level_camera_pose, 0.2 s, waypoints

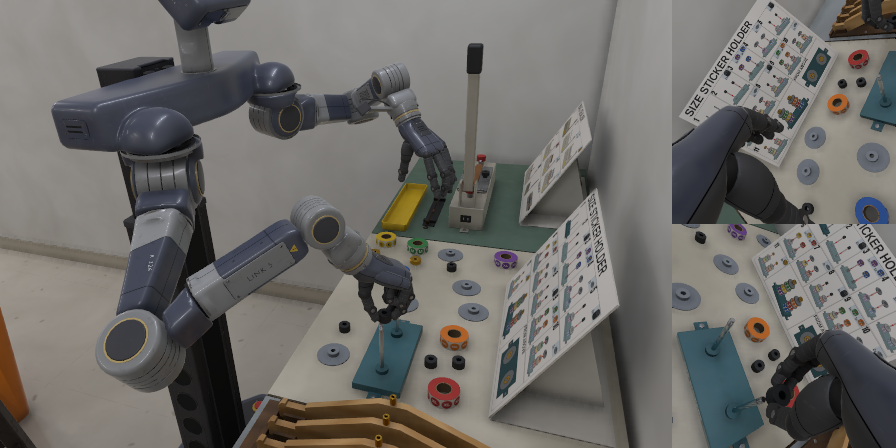R 57 544 738, 0 100 0, 94 0 34, 17, tips 15 29 124, 23 60 125, 6 61 125, -10 43 56, -22 41 51. L 161 438 1052, 0 100 0, -58 0 81, 96, tips 15 12 123, 21 -106 124, 4 -106 125, -13 -107 122, -28 -104 102. Base. Camera 697, -2 45 89, 100 5 0
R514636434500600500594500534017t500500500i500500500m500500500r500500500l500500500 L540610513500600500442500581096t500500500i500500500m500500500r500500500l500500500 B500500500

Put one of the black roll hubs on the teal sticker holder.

R513636435500600500594500534002t501517495i499492497m499492496
